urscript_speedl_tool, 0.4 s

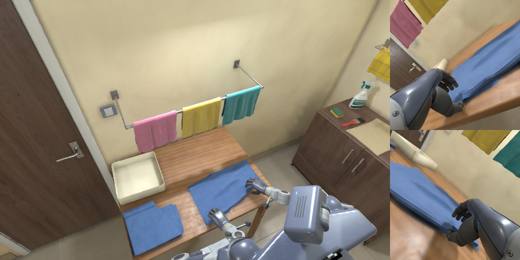R 354 1336 764, -31 89 33, -61 -45 65, 37, tips 15 21 125, 21 73 125, 4 73 125, -13 73 121, -27 75 109. L 128 1336 581, -23 89 38, 46 45 -76, 37, tips 15 -20 124, 21 -73 125, 4 -73 125, -13 -73 122, -27 -75 109. Base. Camera 2159, 0 72 70, 100 0 0

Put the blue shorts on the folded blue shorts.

speedl(in_tool([-0.001, 0.036, -0.103, 0.48, -0.05, 0.10]), a=5) # right
rq_move(156) # right
set_thumb([0.000, 0.000, 0.000]) # right
set_index([0.000, 0.000, 0.000]) # right
set_middle([0.000, 0.000, 0.000]) # right
set_ring([0.000, 0.000, 0.000]) # right
set_little([0.000, 0.000, 0.000]) # right
speedl(in_tool([0.006, -0.039, -0.091, -0.43, 0.00, 0.02]), a=5) # left
rq_move(156) # left
set_thumb([0.000, 0.000, 0.000]) # left
set_index([0.000, 0.000, 0.000]) # left
set_middle([0.000, 0.000, 0.000]) # left
set_ring([0.000, 0.000, 0.000]) # left
set_little([0.000, 0.000, 0.000]) # left
set_base([0.000, 0.000, 0.000])
